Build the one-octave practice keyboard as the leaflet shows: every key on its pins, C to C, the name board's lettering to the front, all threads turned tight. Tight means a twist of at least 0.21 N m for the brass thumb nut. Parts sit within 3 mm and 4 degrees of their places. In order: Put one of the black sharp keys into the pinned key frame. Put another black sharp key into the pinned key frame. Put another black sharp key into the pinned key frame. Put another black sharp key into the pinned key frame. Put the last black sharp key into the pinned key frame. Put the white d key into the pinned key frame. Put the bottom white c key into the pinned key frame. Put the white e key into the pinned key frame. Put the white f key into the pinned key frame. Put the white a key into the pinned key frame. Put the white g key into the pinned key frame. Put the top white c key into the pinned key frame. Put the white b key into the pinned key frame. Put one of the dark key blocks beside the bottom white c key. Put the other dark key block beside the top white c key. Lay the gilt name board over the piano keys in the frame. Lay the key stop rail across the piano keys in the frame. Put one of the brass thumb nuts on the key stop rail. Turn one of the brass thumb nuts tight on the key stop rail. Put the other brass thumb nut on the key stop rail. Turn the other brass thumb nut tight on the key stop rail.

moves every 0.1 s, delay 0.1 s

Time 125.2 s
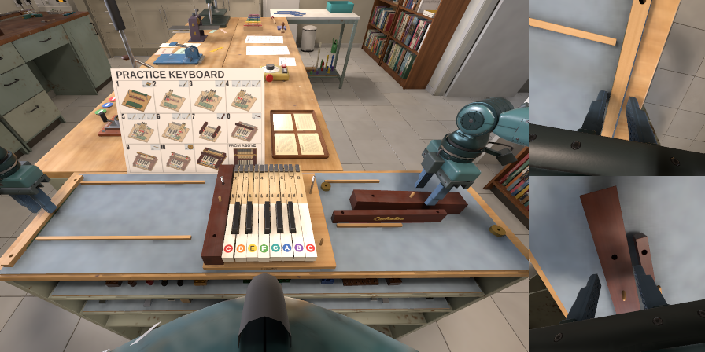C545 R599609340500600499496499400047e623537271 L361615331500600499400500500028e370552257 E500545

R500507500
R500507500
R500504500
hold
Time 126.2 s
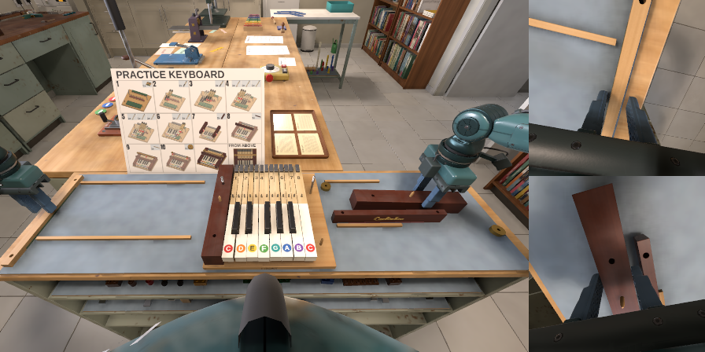C545 R599612339500600499496499400040e623538271 L361615331500600499400500500028e370552257 E500545

R501500499500500500490
R500500500500500500490
R500500500
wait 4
R500494500
R499487500
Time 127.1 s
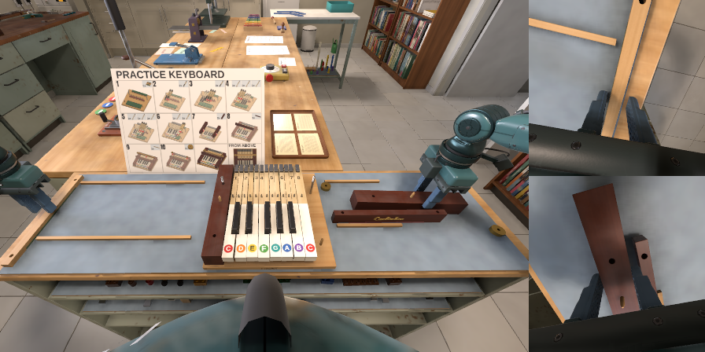C545 R599612339500600499496499400040e624538271 L361615331500600499400500500028e370552257 E500545

R496475501501497500500e501490497
R492465500500493500500e500488499
R481461500500485500500e498488502
R470464501500476500500e494487508
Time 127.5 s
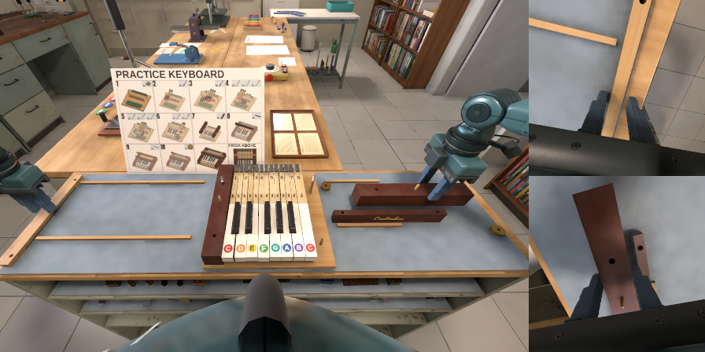C545 R597600339500600499504499400040e624533271 L361615331500600499400500500028e370552257 E500545

R464472502500470500500e491489513
R459481501500468500500e490491514
R457489501501467500500e487493518
R456494501500467500500e485496520
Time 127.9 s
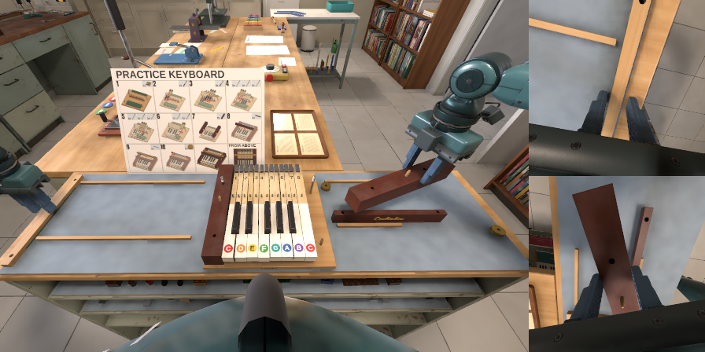C545 R580589339501600500549500413040e619529277 L361615331499600499400499500028e370552257 E500545

R455497502500467500500e483496521
R455499501500468500500e481497522
R456499501500468500500e480497521
R455499501500467501500e477497522
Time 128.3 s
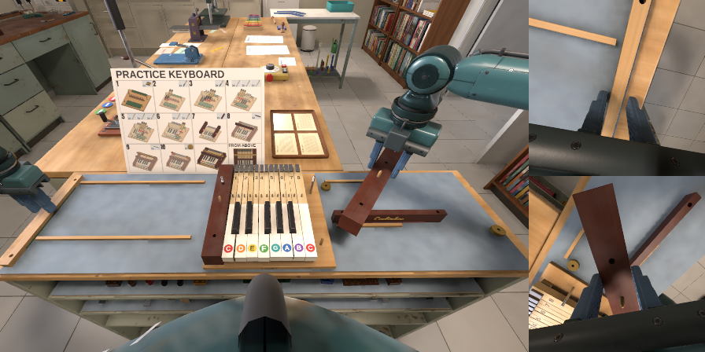C545 R560588340501600501585499448040e610528287 L361615331499600499400499500028e370552257 E500545

R454499502500468500500
R455500502500471500500
R458500501500479500500
R463500501500487500500
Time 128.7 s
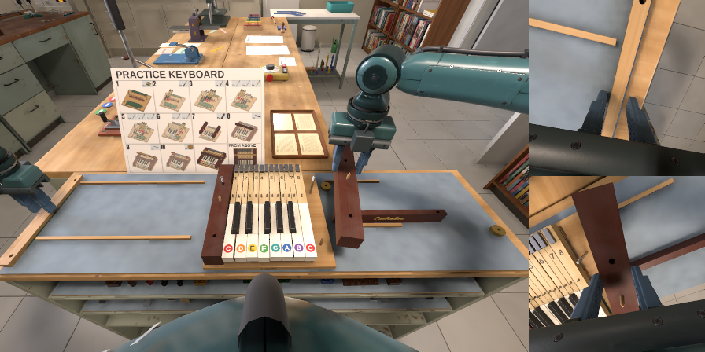C545 R541588341501600501600499492040e598527296 L361615331499600499400499500028e370552257 E500545

R474501501500493500500e480498512
R484501500e489498506
R493500500e496499502
hold
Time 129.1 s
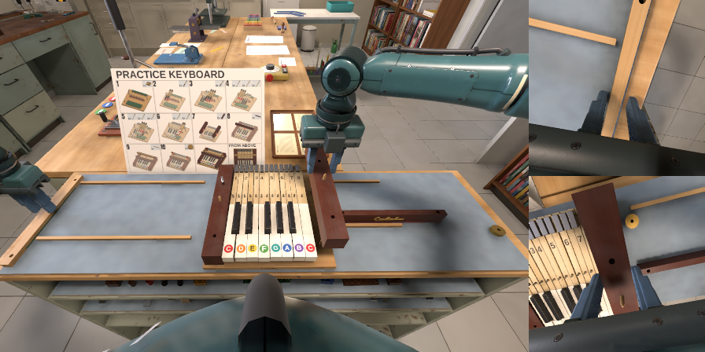C545 R530589341501600502600499501040e592527300 L361615331499600499400499500028e370552257 E500545

hold
hold
R501498499497500500500
R500497499495500500500
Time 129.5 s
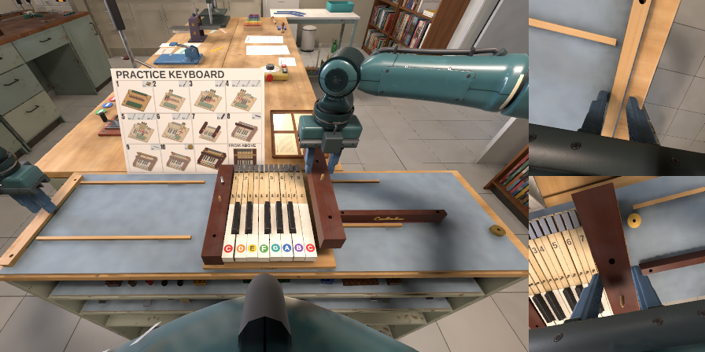C545 R530589341501600500600499501040e592527300 L361615331500600499400500500028e370552257 E500545

R500498499496500501500
hold
hold
hold
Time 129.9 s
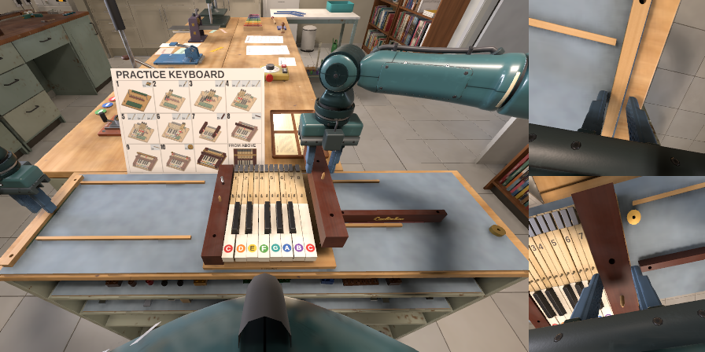C545 R530588341500600497600500501040e592527300 L361615331500600499400500500028e370552257 E500545

R500502500500500499500
R500504500
R500505500
R500505500
R500505500
